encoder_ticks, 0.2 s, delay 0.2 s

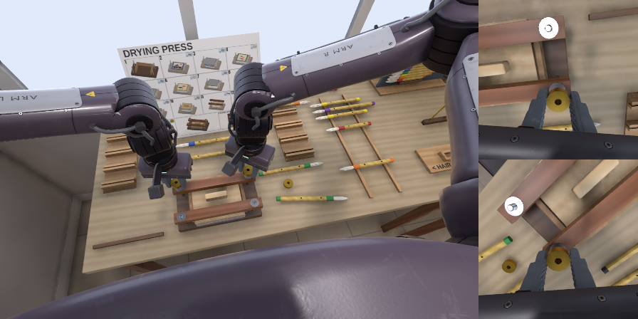R joints 99 28 -118 110 -65 0 -153, 414 -99 892, 0 1 -100, 61 79 1, 29. L joints 94 30 -112 108 -70 -3 155, 415 97 891, 1 0 -100, 21 98 0, 28. Torso joints 761. Base. Head -12 59. Camera 123 -14 1456, 50 -10 -86, -20 -98 0
3179,2367,705,3295,1312,2047,309,29,3123,2385,773,3282,1254,2014,3816,28,761,0,0,2048,1916,2719

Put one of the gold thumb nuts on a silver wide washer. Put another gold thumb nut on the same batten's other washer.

3172,2365,700,3289,1318,2041,305,0,3118,2382,772,3280,1257,2009,3816,0,761,0,0,2048,1918,2717
